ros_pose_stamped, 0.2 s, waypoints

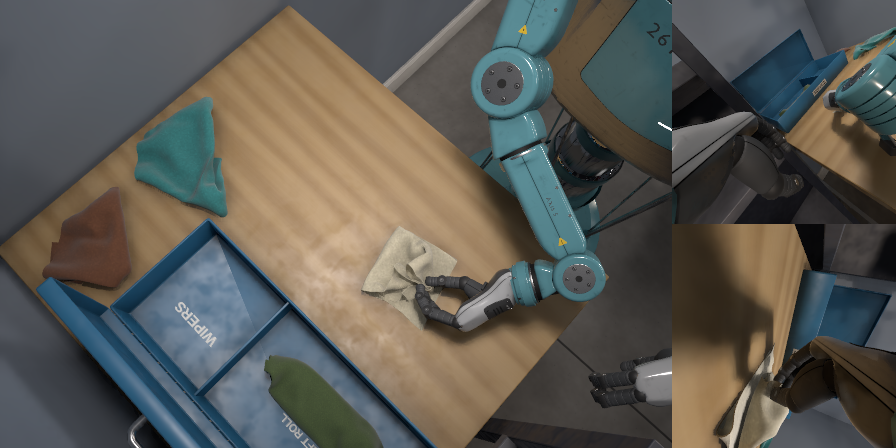R 499 -47 888, 14 -83 -54, 99 17 0, 5, tips 15 37 124, 21 57 125, 4 56 125. L 438 212 988, 11 -19 -98, -91 37 -17, 36, tips 15 -21 124, 21 -73 125, 4 -73 125. Base. Camera 724 -43 1773, -22 -20 -96, -70 72 1
right_pose: {position: {x: 0.4986, y: -0.0468, z: 0.8881}, orientation: {x: 0.565, y: 0.671, z: -0.310, w: 0.367}}
right_gripper: {position: 0.0045}
right_thumb: {thumb_x: 0.0150, thumb_y: 0.0371, thumb_z: 0.1236}
right_index: {index_x: 0.0209, index_y: 0.0571, index_z: 0.1247}
right_middle: {middle_x: 0.0040, middle_y: 0.0562, middle_z: 0.1248}
left_pose: {position: {x: 0.4381, y: 0.2116, z: 0.9880}, orientation: {x: 0.550, y: -0.828, z: 0.109, w: 0.009}}
left_gripper: {position: 0.0363}
left_thumb: {thumb_x: 0.0147, thumb_y: -0.0213, thumb_z: 0.1242}
left_index: {index_x: 0.0214, index_y: -0.0725, index_z: 0.1253}
left_middle: {middle_x: 0.0038, middle_y: -0.0727, middle_z: 0.1252}
base: {forward: 0.0000, left: 0.0000, turn_left: 0.000}

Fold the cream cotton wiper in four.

right_pose: {position: {x: 0.4988, y: -0.0454, z: 0.8875}, orientation: {x: 0.564, y: 0.676, z: -0.304, w: 0.363}}
right_gripper: {position: 0.0176}
right_thumb: {thumb_x: 0.0151, thumb_y: 0.0307, thumb_z: 0.1242}
right_index: {index_x: 0.0210, index_y: 0.0629, index_z: 0.1253}
right_middle: {middle_x: 0.0040, middle_y: 0.0632, middle_z: 0.1253}
left_pose: {position: {x: 0.4381, y: 0.2118, z: 0.9880}, orientation: {x: 0.550, y: -0.828, z: 0.109, w: 0.009}}
left_gripper: {position: 0.0366}
left_thumb: {thumb_x: 0.0148, thumb_y: -0.0211, thumb_z: 0.1242}
left_index: {index_x: 0.0214, index_y: -0.0726, index_z: 0.1253}
left_middle: {middle_x: 0.0038, middle_y: -0.0728, middle_z: 0.1251}
